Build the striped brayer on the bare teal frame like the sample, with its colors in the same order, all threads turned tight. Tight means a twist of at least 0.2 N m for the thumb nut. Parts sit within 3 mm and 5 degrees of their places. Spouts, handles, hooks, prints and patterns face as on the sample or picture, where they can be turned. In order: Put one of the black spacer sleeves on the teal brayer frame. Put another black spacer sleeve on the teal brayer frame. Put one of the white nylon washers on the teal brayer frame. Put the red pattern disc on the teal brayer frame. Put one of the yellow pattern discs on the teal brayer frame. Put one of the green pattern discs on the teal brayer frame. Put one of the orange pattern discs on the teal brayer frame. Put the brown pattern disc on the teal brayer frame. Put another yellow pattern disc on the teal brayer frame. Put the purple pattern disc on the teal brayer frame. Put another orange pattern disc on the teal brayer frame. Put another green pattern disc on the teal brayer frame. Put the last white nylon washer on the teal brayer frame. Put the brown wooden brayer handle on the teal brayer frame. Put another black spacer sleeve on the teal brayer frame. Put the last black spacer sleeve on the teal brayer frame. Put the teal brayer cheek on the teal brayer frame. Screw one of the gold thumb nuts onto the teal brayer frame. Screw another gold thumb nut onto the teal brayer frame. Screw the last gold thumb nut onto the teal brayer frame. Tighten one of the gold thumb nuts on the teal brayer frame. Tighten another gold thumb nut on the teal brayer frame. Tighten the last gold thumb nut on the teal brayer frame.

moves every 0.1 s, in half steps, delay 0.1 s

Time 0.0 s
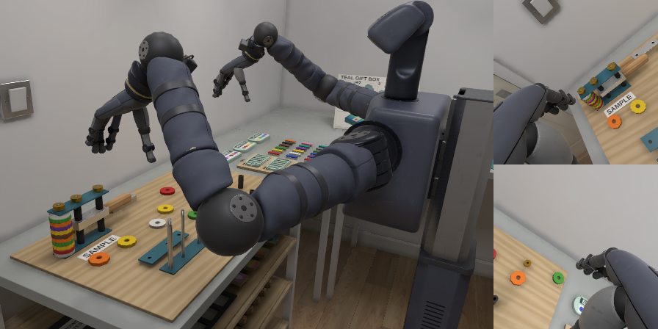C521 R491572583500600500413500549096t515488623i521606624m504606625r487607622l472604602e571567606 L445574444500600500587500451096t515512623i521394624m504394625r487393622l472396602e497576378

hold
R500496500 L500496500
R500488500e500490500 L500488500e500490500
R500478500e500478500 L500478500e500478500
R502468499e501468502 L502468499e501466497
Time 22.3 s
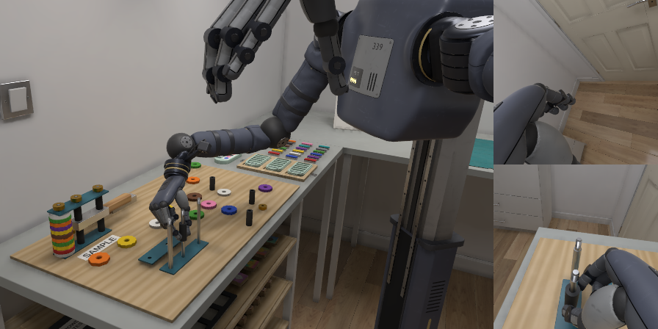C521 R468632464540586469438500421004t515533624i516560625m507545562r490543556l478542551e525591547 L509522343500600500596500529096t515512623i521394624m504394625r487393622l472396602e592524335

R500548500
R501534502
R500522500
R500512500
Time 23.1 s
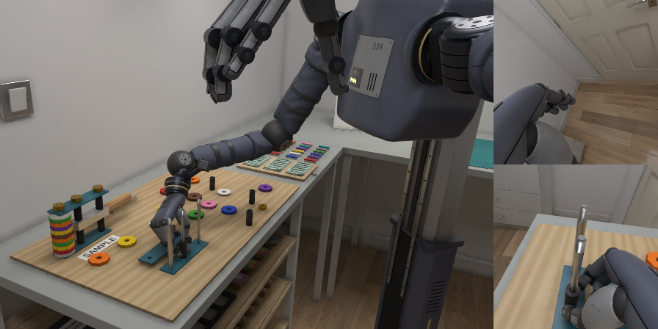C521 R468642464539586469438499421004t515533624i516560625m507545562r490543556l478542551e526593544 L509522343500600500596500529096t515512623i521394624m504394625r487393622l472396602e592524335

R518500491
R524500489
R526500489
R524500489
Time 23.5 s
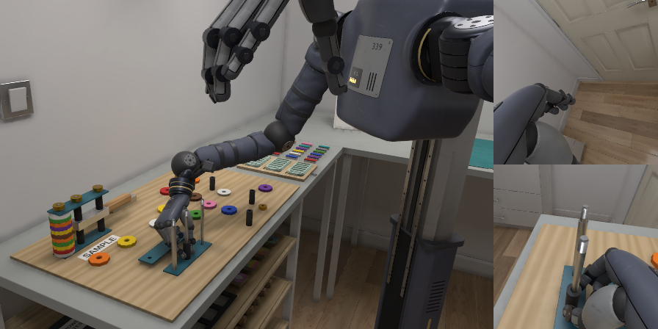C521 R471642462539587469438499421004t514533624i516560625m507545562r490543556l478542551e528593545 L509522343500600500596500529096t515512623i521394624m504394625r487393622l472396602e592524335

R518500491
R514500493
hold
hold
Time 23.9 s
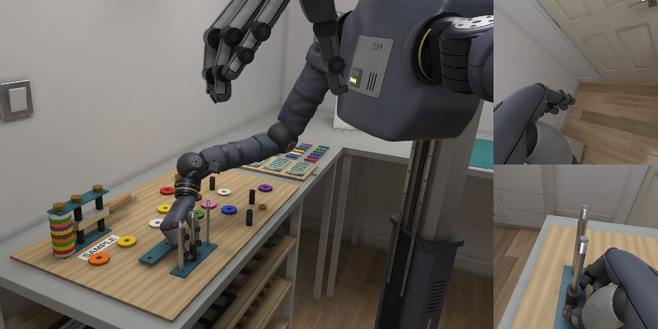C521 R475642461539586469438499421004t514533624i516560625m507545562r490543556l478542551e530594545 L509522343500600500596500529096t515512623i521394624m504394625r487393622l472396602e592524335

hold
Rt502510497i502490497
Rt501503499i501497499
R500502500t500499500i500501500
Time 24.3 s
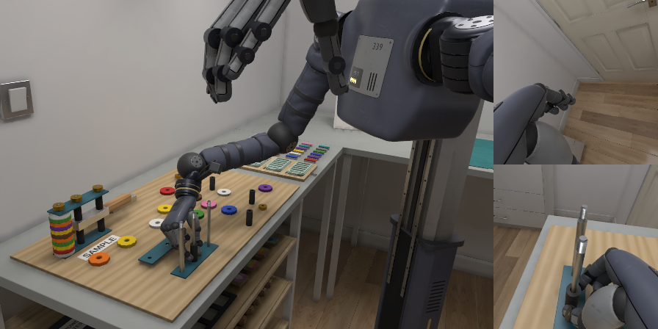C521 R475642460539586469438499421004t514533624i516560625m507545562r490543556l478542551e531594545 L509522343500600500596500529096t515512623i521394624m504394625r487393622l472396602e592524335

Rt499498500i499502500
Rt499497500i499503500
Rt500496500i500504500
Rt500496500i500503500m500500502r500499501l500499501
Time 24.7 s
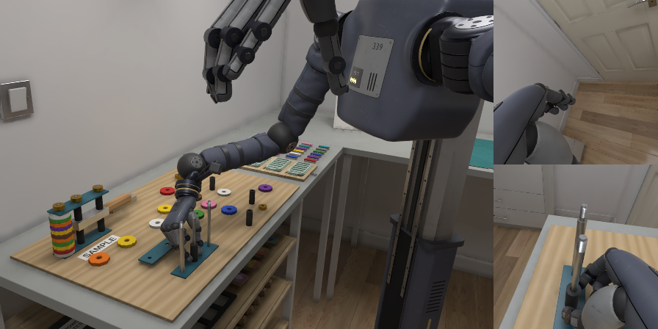C521 R475642460539586469438499421008t514531624i515563625m507545562r490543556l478542551e531594545 L509522343500600500596500529096t515512623i521394624m504394625r487393622l472396602e592524335

Ri500502500r500497503
Rm500498507r500498506l501498505
Rt501500500i500501500m500499504r500500505l501499503
R500496500t501500500m500499507r500500503l501499506
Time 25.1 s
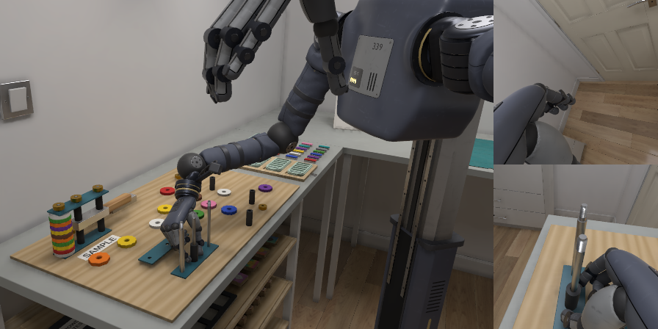C521 R475642460539586469438499421013t514527624i515566625m507544567r490540560l478540554e531594545 L509522343500600500596500529096t515512623i521394624m504394625r487393622l472396602e592524335

R500480500r500500502l500499504
R501462502m500500505r500500502l500499504
R501440502r500500502
R500424500r500500502
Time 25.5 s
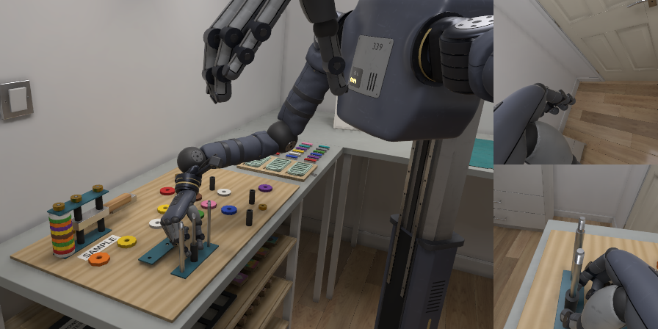C521 R475637461539586469438499421013t515527624i515567625m507543573r490541564l478539559e530594546 L509522343500600500596500529096t515512623i521394624m504394625r487393622l472396602e592524335

R500406500r500500502
R501396502
R503400508
R506412517
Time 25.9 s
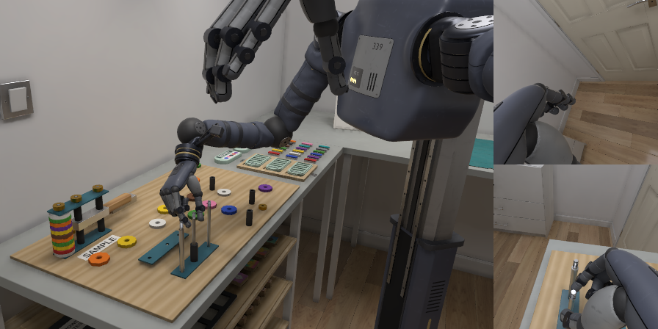C521 R475617461539587469438499421013t515527624i515567625m507543574r490540566l479539560e527591549 L509522343500600500596500529096t515512623i521394624m504394625r487393622l472396602e592524335

R512430530
R516448541499502498500
R524468555499504498500e526494544
R530486566500504500500
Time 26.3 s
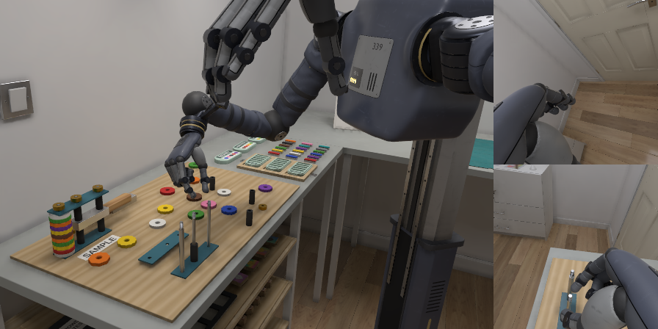C521 R478603468539586468437499422013t515527624i515567625m507543574r490540566l479539560e525588556 L509522343500600500596500529096t515512623i521394624m504394625r487393622l472396602e592524335

R534508579500504500500
R537524589500504500500
R540534596500504500500
R541536600500504500500
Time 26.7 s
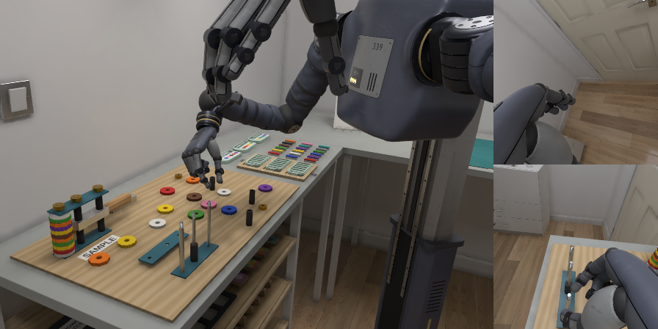C521 R485605485537587467435499424013t515527624i515567625m507543574r490540566l479539560e537586569 L509522343500600500596500529096t515512623i521394624m504394625r487393622l472396602e592524335

R541538600499506498500e590466564
R541538600499506498500e591464553
R541538600502504499500e587462543
R541538598502504499500
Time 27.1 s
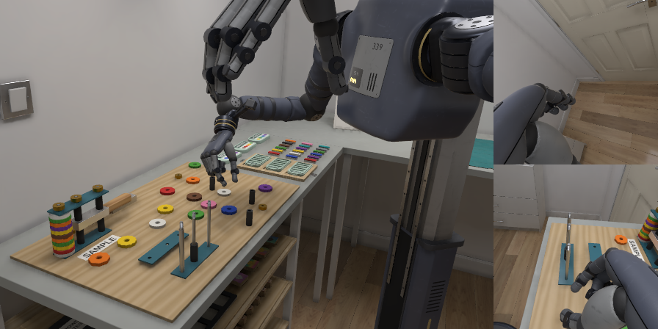C521 R494613506536586465431499427013t515527624i515567625m507543574r490540566l479539560e556578584 L509522343500600500596500529096t515512623i521394624m504394625r487393622l472396602e592524335

R541540598502506499500
R541540600500506500500
R543538597500504500500
R541536592502504499500
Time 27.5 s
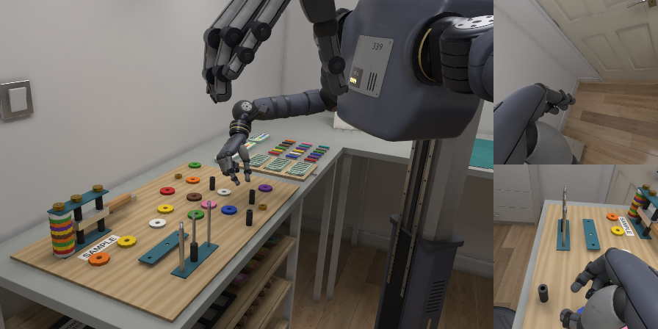C521 R503621527534587463428499430013t515527624i515567625m507543574r490540566l479539560e574571589 L509522343500600500596500529096t515512623i521394624m504394625r487393622l472396602e592524335

R533534575502504499500
R522530558
R512530534
R505528515
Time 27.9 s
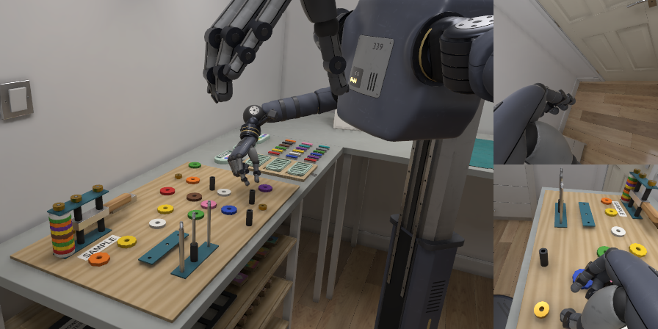C521 R510628542533587463427499432013t515527624i515567625m507543574r490540566l479539560e584567588 L509522343500600500596500529096t515512623i521394624m504394625r487393622l472396602e592524335

R501516502
hold
R502500499
R502500499500502500500
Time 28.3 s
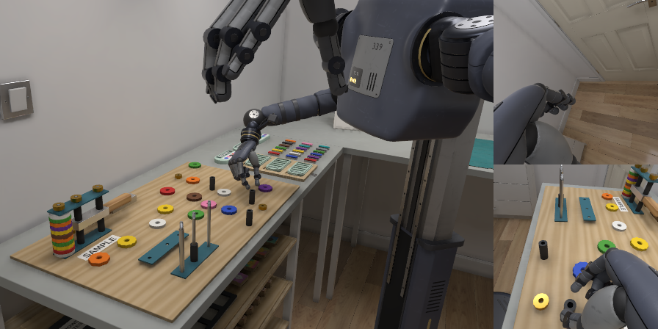C521 R510631543534587463427499432013t515527624i515567625m507543574r490540566l479539560e584568588 L509522343500600500596500529096t515512623i521394624m504394625r487393622l472396602e592524335

hold
R500502500t500497500i500502500
R500510500
R500520500
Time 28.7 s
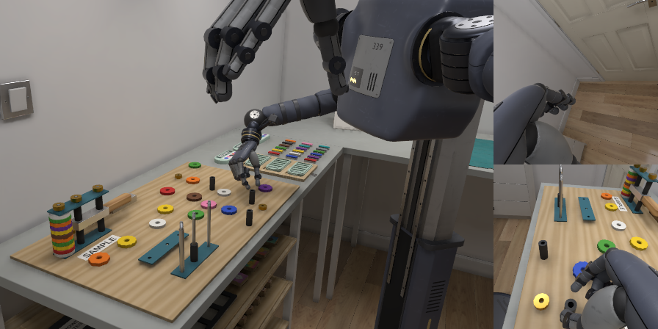C521 R510631543533587463426499432014t515526624i515567625m507543574r490540566l479539560e585568587 L509522343500600500596500529096t515512623i521394624m504394625r487393622l472396602e592524335

R500526500
R497526499
R500522500
R500518500
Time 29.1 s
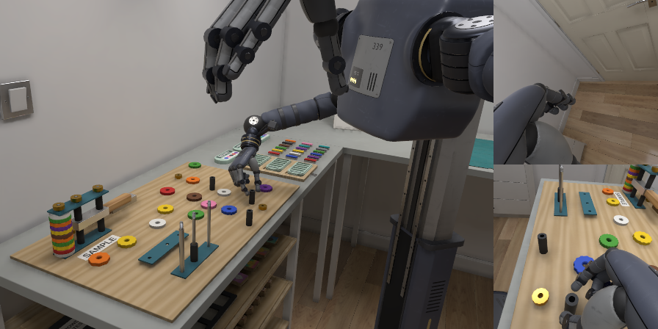C521 R510637543533587463426499432017t515524624i515569625m507544574r490540566l479539560e584570586 L509522343500600500596500529096t515512623i521394624m504394625r487393622l472396602e592524335

R500512500
hold
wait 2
Rt500505500i499496500
hold
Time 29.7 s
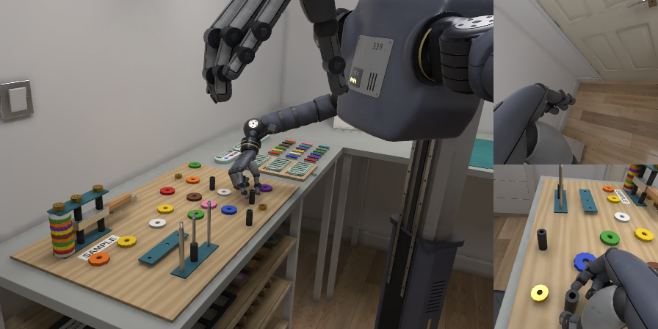C521 R510639543533587463426499432017t515524624i515569625m507544574r490540566l479539560e583571585 L509522343500600500596500529096t515512623i521394624m504394625r487393622l472396602e592524335

Rt500505500i500495500
Rt500504500i501495500
Rt500504500i501495500
Rt500504500i500495500
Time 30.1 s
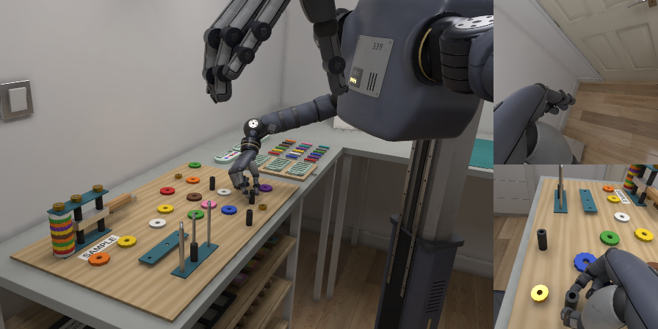C521 R510639543533587463426499432009t515530624i515563625m507544574r490540566l479539560e583571585 L509522343500600500596500529096t515512623i521394624m504394625r487393622l472396602e592524335

Rt500504500i500495500
Rt500503499i500496499
Rt501508497i502491496m500500498r500500498l500500498
Rt501514495i502487494m500500497r500500497l501500497
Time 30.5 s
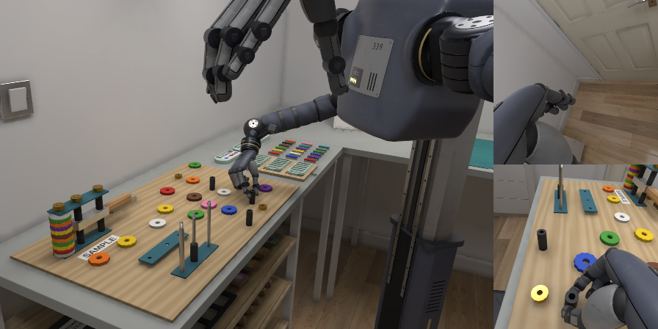C521 R510638543533587463426499432005t515532625i515560626m507544574r490540566l479539560e583571585 L509522343500600500596500529096t515512623i521394624m504394625r487393622l472396602e592524335

Rm500500497
Ri502488496m500500497r500500497l501501497
R499492498m500500497r500500497
R497478497m500500497l500500498
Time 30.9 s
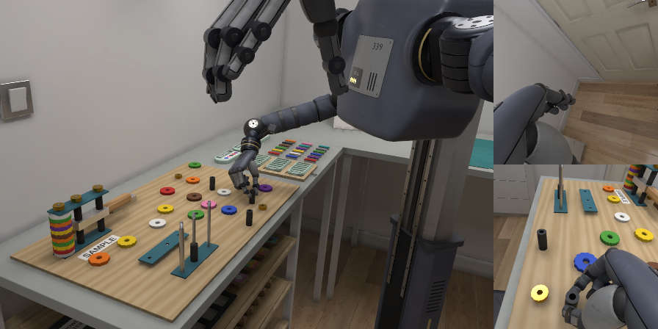C521 R510639543533587463426499432004t515533624i516559625m507544571r490540562l479539556e583571585 L509522343500600500596500529096t515512623i521394624m504394625r487393622l472396602e592524335

R493466486t502513496i502487496m500500497r500500497l500500498
R486462467
R476460445m500500497r500501497l500501498
R470458426
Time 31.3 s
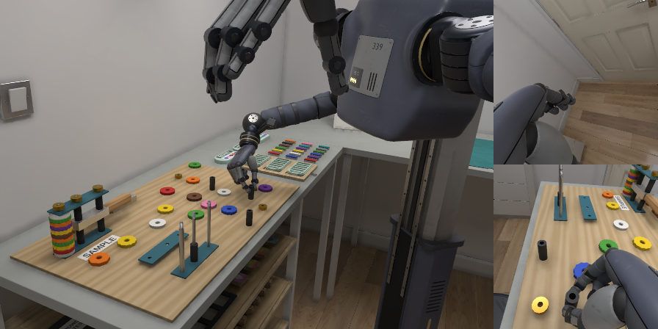C521 R508632539533587463426499432004t515533624i516559625m507544567r491540559l479540554e583570587 L509522343500600500596500529096t515512623i521394624m504394625r487393622l472396602e592524335

R466456415m500500497l500501498
R462456410500502500500m500501498r499501499
R462456410
R463456411498502501500
